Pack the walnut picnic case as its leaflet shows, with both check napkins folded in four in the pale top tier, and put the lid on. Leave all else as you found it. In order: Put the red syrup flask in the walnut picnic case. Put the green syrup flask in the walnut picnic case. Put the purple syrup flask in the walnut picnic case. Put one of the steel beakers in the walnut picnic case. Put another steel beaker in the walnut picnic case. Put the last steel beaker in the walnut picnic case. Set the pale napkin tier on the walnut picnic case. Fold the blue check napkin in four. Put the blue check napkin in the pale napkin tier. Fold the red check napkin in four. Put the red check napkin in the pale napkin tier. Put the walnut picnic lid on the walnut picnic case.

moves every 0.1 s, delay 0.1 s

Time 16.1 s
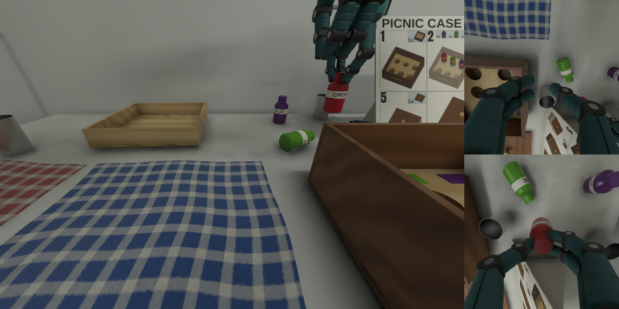C530 R561507351500600501498499600016t500483645i512517646m488516646e602453288 L532497319500600500501500600033t500526648i512476649m488476649e461446299 E500530

R488474453e519483482 L479500507
R488483450e518486482 L489499504
R488490448e516489483
R487495447499501501500 L499500500
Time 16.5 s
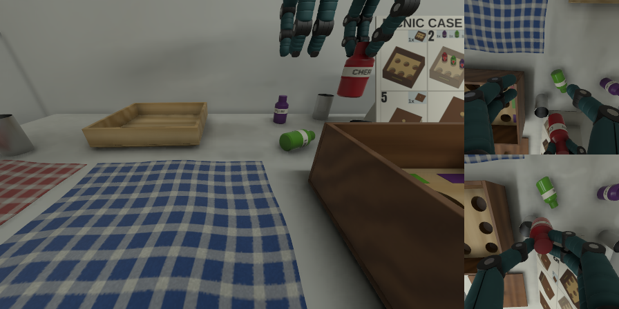C530 R556496332501600501499499600016t500483645i512517646m488516646e610447281 L523497323500600500501500600073t500546646i512456647m488456647e452447301 E500530

R486498447
R486500447
R486500447
R487506449498501500500
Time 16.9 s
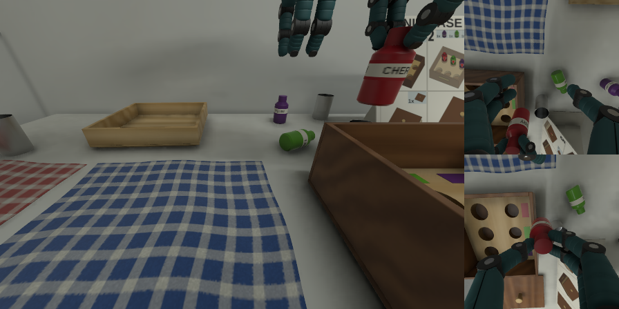C530 R550495309500600501500499600016t500483645i512517646m488516646e616444274 L523497323500600500501500600074t500546646i512455647m488455647e451447301 E500530

R488514452
R491528467e502504500
R496540484499500501500
R499540495
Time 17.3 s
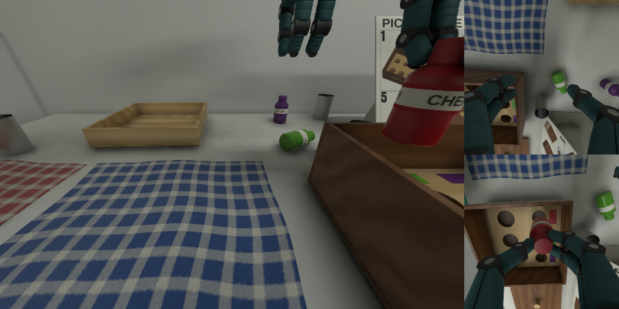C530 R545501290501600501501499600016t500483645i512517646m488516646e617444272 L523497323500600500501500600074t500546646i512455647m488455647e451447301 E500530

R500531499
R499516500
R499506500
hold
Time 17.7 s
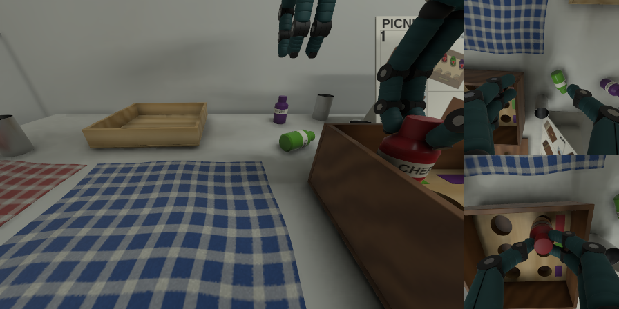C530 R545515289500600500501500600016t500483645i512517646m488516646e618450274 L523497323500600500501500600074t500546646i512455647m488455647e451447301 E500530

hold
hold
R501501500501500500500
R502503500502500500500
R502505500502500500500
